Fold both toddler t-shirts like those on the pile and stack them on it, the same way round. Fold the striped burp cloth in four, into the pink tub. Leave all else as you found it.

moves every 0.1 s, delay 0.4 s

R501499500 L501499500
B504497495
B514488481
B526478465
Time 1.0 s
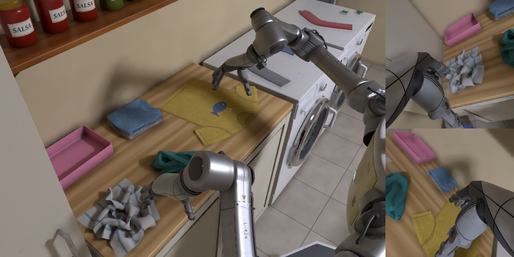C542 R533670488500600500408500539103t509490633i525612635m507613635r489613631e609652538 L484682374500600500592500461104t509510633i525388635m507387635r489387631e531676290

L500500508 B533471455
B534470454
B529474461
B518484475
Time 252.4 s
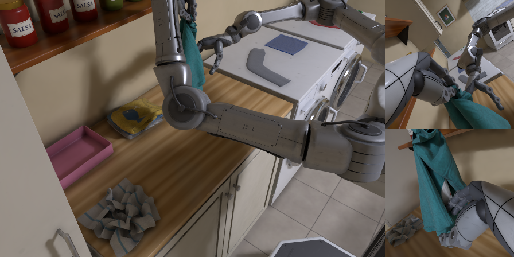C542 R507653495471566431405492531049t513518634i525583635m507583635r489584632e628622550 L495607493521594528444535425000t519447631i527438637m506440636r489448631e497622401

Lt503472483
Rt500502500i500498500m500498500r500498500 Lt503472483
R501499499t500504500m500499500r500495500 Lt503472483
Rt500499500i500500501r500498500 Lt503472483
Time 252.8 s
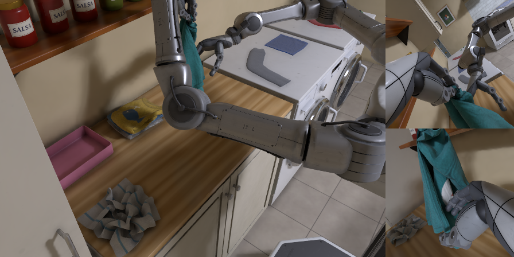C542 R507653493472566431405492531047t513519634i525583635m507583635r489583632e628620550 L495607493521594528444535425000t519447631i527438637m506440636r489448631e497622401

Rt500501500i500499500m500499500r500499500 Lt503472483
Rt500509499i499494499m500497499r500497500 Lt503472483
R500499499t500501500i500497499m500498500r500498500 Lt503472483
Rt500502500i500496500m500496500r500497500 Lt503472483
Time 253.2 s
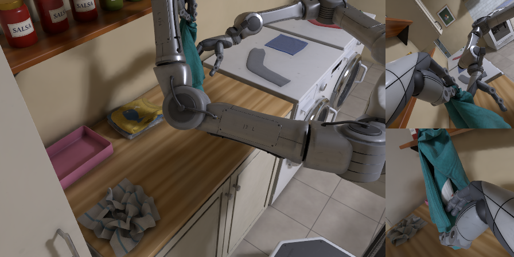C542 R507653493472566431405492531044t514521634i525581635m507581635r489581632e628620550 L495607493521594528444535425000t519447631i527438637m506440636r489448631e497622401

R500499499t500501501m500496501r500498500 Lt503472483
R500499499t500507499m500499500r500497500 Lt503472483
R499499499t500499500i500501500m500499500r500499500 Lt503472483
Rt500501500i500498500m500497500r500496500 Lt503472483
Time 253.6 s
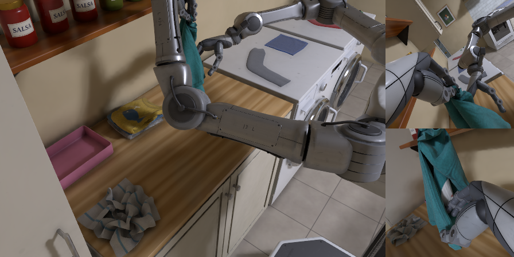C542 R507653493472566431405492531036t515526634i524577635m507579635r489578632e627620550 L495607493521594528444535425000t519447631i527438637m506440636r489448631e497622401

R500499499t500502501i500496500m500495500r500495500 Lt503472483
Rm500495500r500495500 Lt503472483
R500499499t501504500i500496500m500495500r500496500 Lt503472483
Rt501505500i500496500m500495500r500497500 Lt503472483
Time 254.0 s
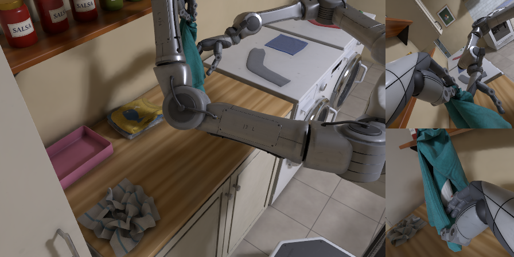C542 R507653493472566431405492531032t515528634i525576635m507576635r489575632e627621550 L495607493521594528444535425000t519447631i527438637m506440636r489448631e497622401

Ri500496500 Lt503472483
Rt501512497i499494499m500497499r500496500 Lt503472483
Rt502524491i499487496m500493497r500495500 Lt503472483
Rt502524490i499487495m500492497r500495500 Lt503472483
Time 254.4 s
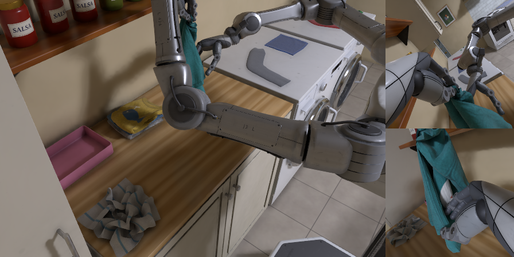C542 R506653493472566431405492531025t515530634i525572635m507570635r489569632e626621550 L495607493521594528444535425000t519447631i527438637m506440636r489448631e497622401

Rt501516493 Lt503472483
Rt500514494i499491497 Lt503472483
Rt502522489i498486495m499492497r500499500 Lt503472483
Rt502524488i497484494m499491497r500499500 Lt503472483
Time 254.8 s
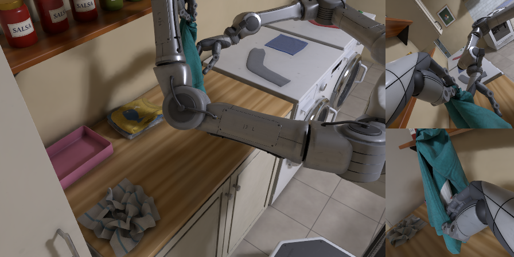C542 R506653493472566431405492531004t518544631i524563634m507565634r489565632e626621549 L495607493521594528444535425000t519447631i527438637m506440636r489448631e497622401

Rt502525487i497483493m499490497r500498500 Lt503472483
Rt503526486m500490496r500497500 Lt503472483
Rt503526486i498481492m500490496 Lt503472483
Rt503527486r500498500 Lt503472483
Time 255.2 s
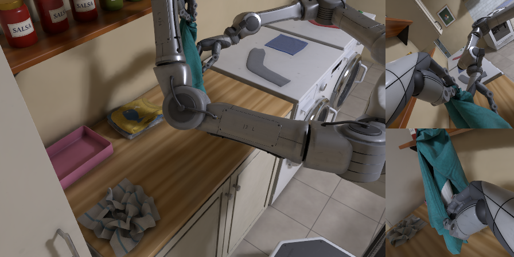C542 R506653493472566431405492531000t518547630i525562634m506562634r489562632e626621549 L495607493521594528444535425000t519447631i527438637m506440636r489448631e497622401

Rt503527486 Lt503472483
Rt503528485i498480491m499490495r500499500 Lt503472483
Rt503528485r500498500 Lt503472483
Rt503528485m500489495 Lt503472483
Rt503527485i495480492m500490496 Lt503472483
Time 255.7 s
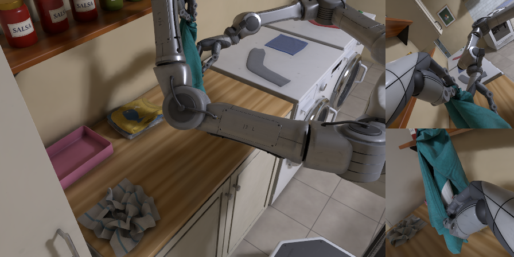C542 R506653493472566431405492531000t518548631i524562634m506561634r489558632e626621549 L495607493521594528444535425000t519447631i527438637m506440636r489448631e497622401

Rt503527485m500490496 Lt503472483
Rt503528485i496480491 Lt503472483
Rt503528485i498479491m500490496r500499500 Lt503472483
Rt503528485 Lt503472483
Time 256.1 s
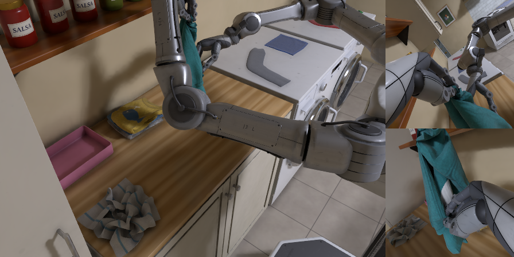C542 R506653493472566431405492531000t519549631i527561634m506560634r489557632e626621549 L495607493521594528444535425000t519447631i527438637m506440636r489448631e497622401

Rt503528484i499478490 Lt503472483
Rt503528484 Lt503472483
Rt503528484 Lt503472483
Rt503528484 Lt503472483
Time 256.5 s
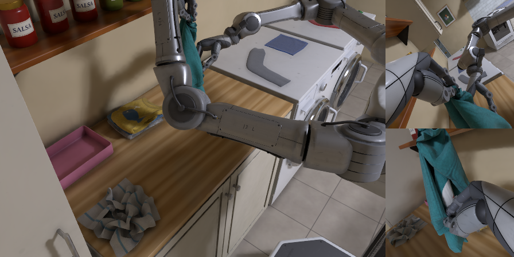C542 R506653493472566431405492531000t519550631i519562635m506558634r489556632e626621549 L495607493521594528444535425000t519447631i527438637m506440636r489448631e497622401

Rt503528484 Lt503472483
Rt503528484 Lt503472483
Rt503528484 Lt503472483
Rt503528484 Lt503472483
Rt503528484 Lt503472483
R503498501501500500500t503528484 L501499499500499500500t503472483
R505497506502500500500t503528484 L502499498500496500500t503472483
R507496510503501501500t503528484 L502499497500493500500t503472483
R508495511503501501500t503528484 L502499497500493500500t503472483
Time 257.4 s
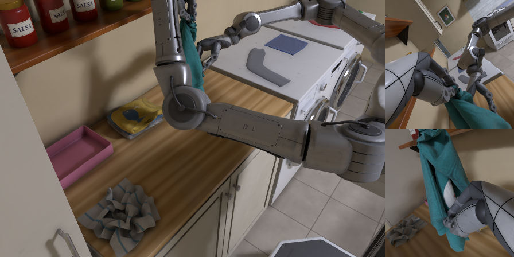C542 R506653493472566431405492531000t519549631i518562635m506558635r489555632e626621549 L495607493521594528444535425000t519447631i527438637m506440636r489448631e497622401

R509494511503501500500t503528484 L502499497500493500500t503472483i493527487
R509494510503500500500t503528484e508493502 L502499497500492500500t503472483
R509493510504500500500t503528484e508495502 L502499498501492500500t503472483
R509492509504501500500t503528484e508497502 L502499497501493500500t503472483
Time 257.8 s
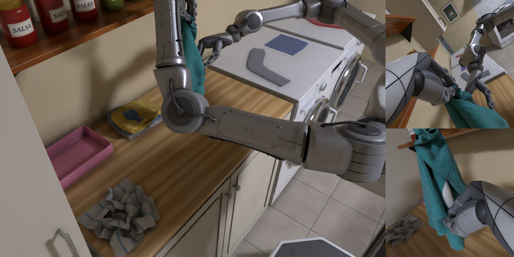C542 R508652497470568433406490531000t519549631i518562635m506558635r489555632e629620550 L495607493519594529449534421000t519447631i527438637m506440636r489448631e496623399

R509492510503501501500t503528484e508498502 L502499497500493500500t503472483
R509491510503501501500t503528484 L502498497500493500500t503472483i493528487
R510490510503501500500t503528484 L503499497500493500500t503472483
R512489509505502500500t503528484 L503500497500492500500t503472483
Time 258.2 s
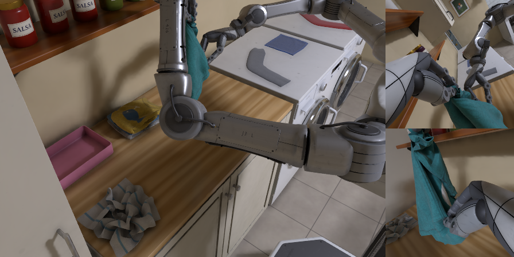C542 R511650502470571437406488531000t519549631i518562635m506558635r489555632e633617551 L495607492516594531459535416000t519447631i527438637m506440636r489448631e495626395

R513488508506502500500t503528484 L502500497500492500500t503472483
R514486508506502500500t503528484 L502499496500492500500t503472483
R515485508506502499500t503528484 L503499496500492500500t503472483
R515484508506502499500t503528484 L503500497500492500500t503472483
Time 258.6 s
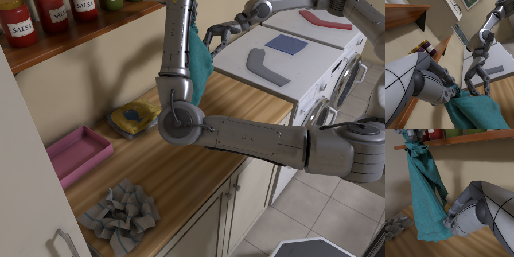C542 R515646507468574441406486533000t519549631i518562635m506558635r489555632e638613552 L496607492512594532468535412000t519447631i527438637m506440636r489448631e494627392

R514483508506502500500t503528484 L503501497500492500500t503472483
R514483507506502500500t503528484 L503501496500492500500t503471483
R512482506506502499500t503528484 L503501496500493500500t503471483
R510482505506503499500t503528484 L503500496500493501500t503471483
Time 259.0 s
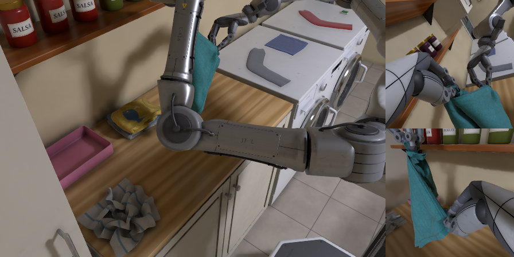C542 R521641511466579449408483534000t519549631i518562635m506558635r489555632e644606552 L496607491508594533479534408000t519448631i527438637m506440636r489448631e494628389

R508482504506503500500t503528484e505483495 L502500497500492501500t503471483
R507482504507503499500t503528484e502482494 L502500497500492500500t503471483
R506483503507503499500t503528484e501484494 L503500496500492500500t503471483
R505482503507503499500t503528484 L502500496501492500500t503471483
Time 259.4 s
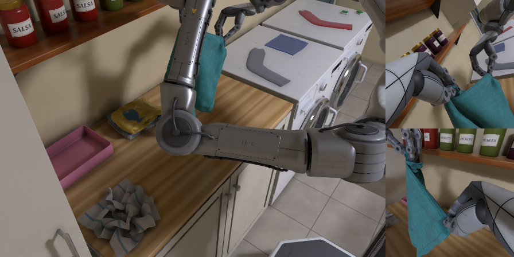C542 R526634515465583457409481536000t519549631i518562635m506558635r489555632e650599551 L497608490504594534490534407000t519448631i527438637m506441636r489448631e493629386

R505482503507503499500t503528484 L502501497501492500500t503471483
R505482502507503499500t503528484 L503501497500492500500t503471483
R504482501507503499500t503528484 L503501497499492500500t503471483
R503481501507503498500t503528484 L503500497500493500500t503471483
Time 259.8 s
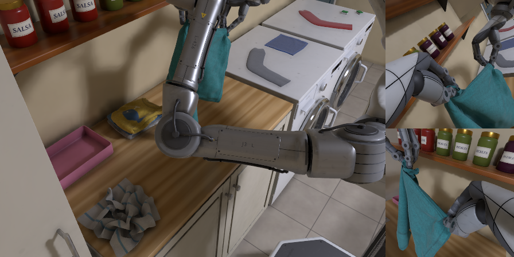C542 R528627518464587467410477538000t519549631i518562635m506558635r489555632e653591549 L497608489500594534501534406000t519448631i527438637m506441636r489448631e493629384

R503481501508503498500t503528484 L503499497500493500500t503471483e500498499
R502481500508503499500t503528484 L503500497500492500500t503471483
R501484499506502500500t503528484 L502500497500493500500t503471483
R501492499503501500500t503528484 Lt503471483
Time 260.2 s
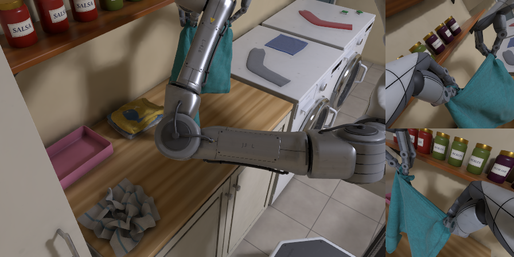C542 R530620520464591477412475540000t519549631i518562635m506558635r489555632e654585546 L498609488496594534512534407000t519448631i527438637m506441636r489448631e492630383

Rt503528484 L501499499t503471483
Rt503528484 Lt503471483
R501499499t503528484 Lt503471483
Rt503528484 Lt503471483
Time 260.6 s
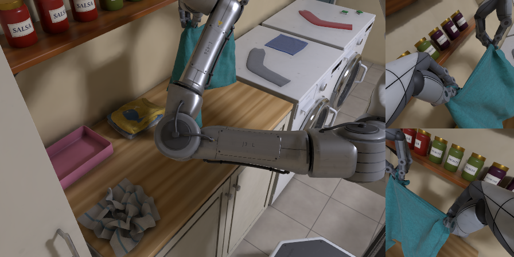C542 R530613520465593487413472540000t519549631i518562635m506558635r489555632e654579544 L498609487493594534522535409000t519448631i527438637m506441636r489448631e492629382

Rt503528484 Lt503471483
Rt503528484 Lt503471483
Rt503528484 Lt503471483
Rt503528484 Lt503471483
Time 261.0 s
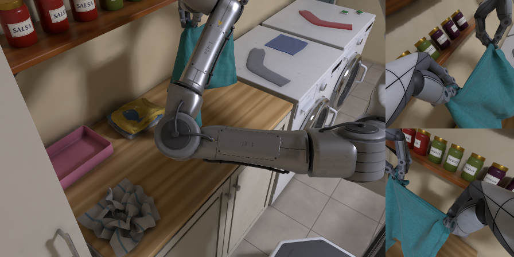C542 R530613521465593487413472540000t519549631i518562635m506558635r489555632e653578544 L498609487493594534522534409000t519448631i527438637m506441636r489448631e492629382

Rt503528484 Lt503471483
Rt503528484 Lt503471483
Rt503528484 Lt503471483
Rt503528484 Lt503471483
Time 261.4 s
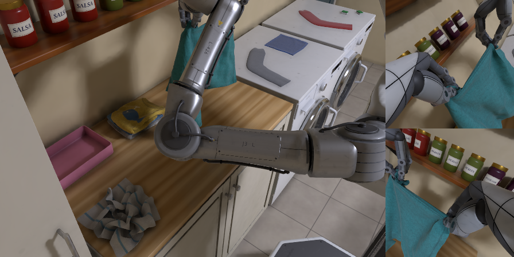C542 R530613521465593487413472540000t519549631i518562635m506558635r489555632e653578544 L498609487493594534522535409000t519448631i527438637m506441636r489448631e492629382

Rt503528484 Lt503471483
Rt503528484 Lt503471483
Rt503528484 Lt503471483
Rt503528484 Lt503471483
Rt503528484 Lt503471483
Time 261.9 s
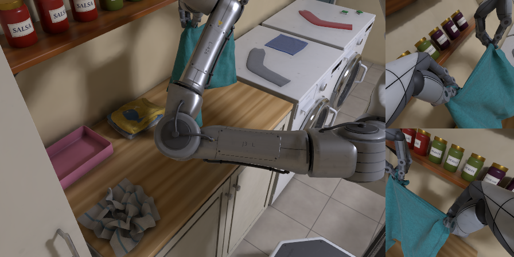C542 R530613521465593487413472540000t519549631i518562635m506558635r489555632e653578544 L498609487493594534522534409000t519448631i527438637m506441636r489448631e492629382

R501498498501501499500t503528484 L501504498500500499500t503471483
R500497496502501499500t503528484 L502514498500502497500t503471483
R499495495503501499500t503528484 L502521498500503495500t503471483
R498495495504502498500t503528484 L502523499500503495500t503471483
R498495495504502498500t503528484 L502522499500503495500t503471483
R499495495504502498500t503528484 L503521500500503494500t503471483
R500495495503502499500t503528484 L504519500500503494500t503471483
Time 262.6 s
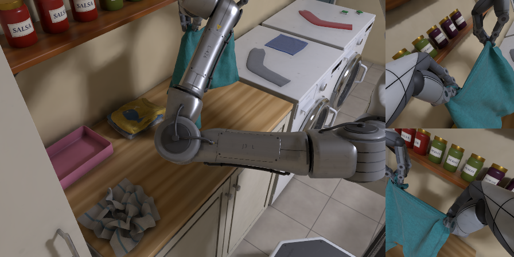C542 R530612520465593489413472541000t519549631i518562635m506558635r489555632e653577543 L499613487496594534521534408000t519448631i527438637m506441636r489448631e492631381

R499495495503502499500t503528484 L504518501500503494500t503471483
R499495495504502498500t503528484 L504518502500503494500t503471483
R499496495505502498500t503528484 L505517503500503493500t503471483
R499495495505502498500t503528484 L507516505499503492500t503471483
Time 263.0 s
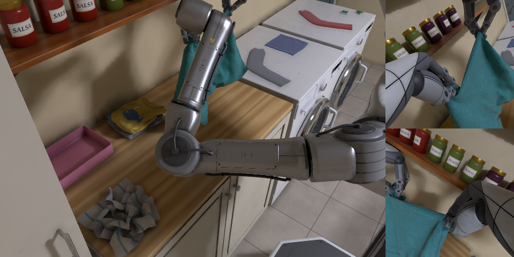C542 R529610519468595496413473542000t519549631i518562635m506558635r489555632e650574541 L500623487506594534520532407000t519448632i527438637m506441636r489448631e493639379

R499495495505503498500t503528484 L509516507499503492500t503471483
R499495495504503498500t503528484 L511516510500503492500t503471483
R499496495504503497500t503528484 L511515511500503492500t503471483
R499496495505503497500t503528484 L511515510500503492500t503471483
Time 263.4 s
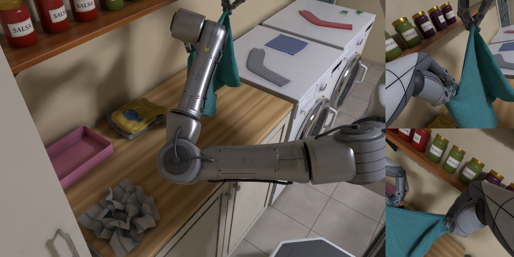C542 R528609517470595502414472542000t519549631i518562635m506558635r489555632e647571539 L502631489516593533519530406000t519448632i527438637m506441636r489448631e494645379

R499495495505503498500t503528484 L510513509500503492500t503471483
R499495495504503498500t503528484 L508509508500503492500t503471483
R499495495504503498500t503528484 L506506505500503492500t503471483
R499496496504502498500t503528484 L504503503500503493500t503474485i493526488m500511494
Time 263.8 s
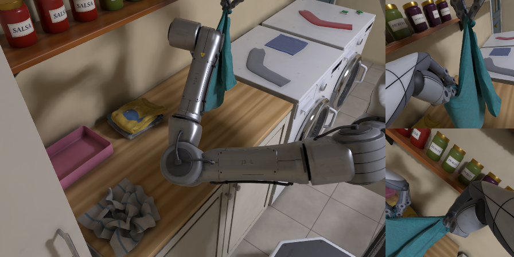C542 R528607516474596509415473544000t519550631i518562635m506558635r489555632e643567535 L507638493529590531517527405000t519448632i527438637m506441636r489448631e495651382

Rt503528484 L502501501t501488494i495516493m500506497r500496501
Rt503528484 Lt498506501i497504497m500499499r500491500
Rt503528484 Lt497514503i498499499m500496500r500489500
Rt503528484 Lt497516503i499499498
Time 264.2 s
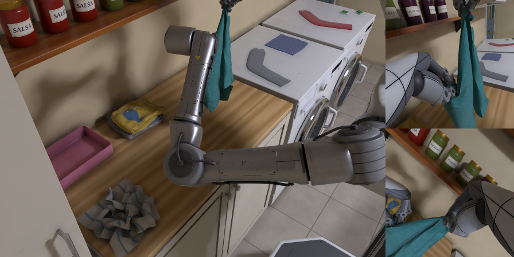C542 R527606515478596516416473546000t519550631i518562635m506558635r489555632e640564532 L510642497541586530516525405000t519448632i527438637m506441636r489448631e497655384

Rt503528484 Lt498513502m501497500
Rt503528484 Lt499505501i500499500m500499500
Rt503528484 Lt500499500
Rt503528484 Lt500501500i500496501m500497500r500496500
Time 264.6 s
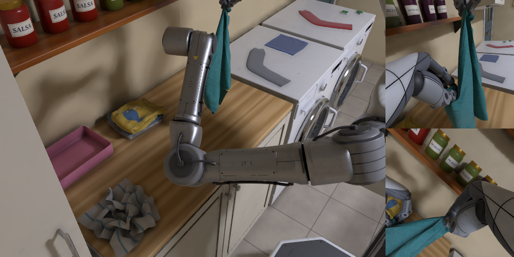C542 R527606515478596518416473546000t519550631i518562635m506558635r489555632e639563531 L510642497543585529516525404002t517456633i525438636m506438635r489438631e497656385

Rt503528484 Lt500502500i500496500m500496500
Rt503528484
Rt503528484
Rt503528484 Lt500502500i500498500m500498500r500498500
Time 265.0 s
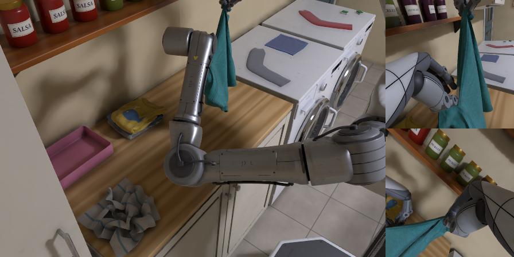C542 R527606514478596518416473546000t519550631i518562635m506558635r489555632e639563531 L510642497543585529516525404011t516464635i525437635m506436635r489436631e497656385

Rt503528484 Lt499505500i500495500m500495500r500495500
Rt503528484
Rt503528484
Rt503528484
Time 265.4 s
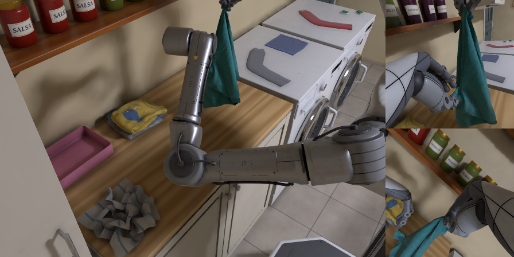C542 R527606515478596517416473546000t519550631i518562635m506558635r489555632e639563531 L510642497543585529516525404017t516466635i525433635m506432635r489432631e497656385

Rt503528484
Rt503528484 Lt500502500i500498500m500498500r500498500
Rt503528484 Lt499504500i500495500m500496500r500496500
Rt503528484 Li500496500r500496500
